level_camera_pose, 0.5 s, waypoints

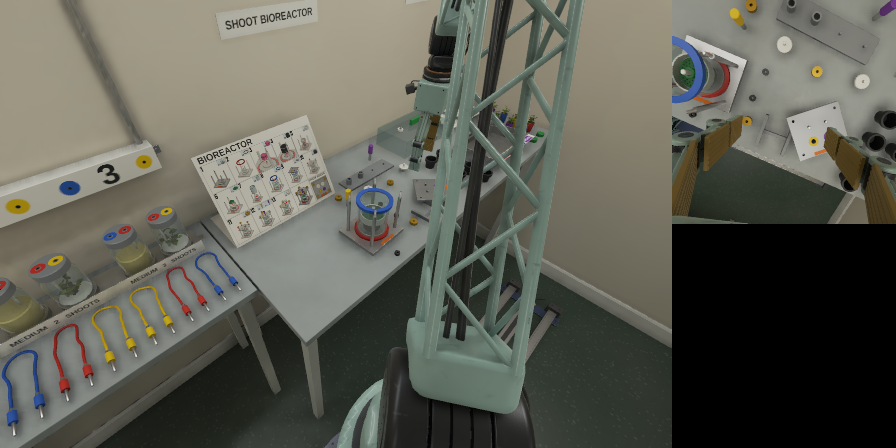R 279 532 873, 0 100 0, 50 0 86, 126. Base. Camera 738, 0 69 72, 100 0 0
R570633468500600500550500586126 B500500500

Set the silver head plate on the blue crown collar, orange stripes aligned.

R581650477501600495529504595167
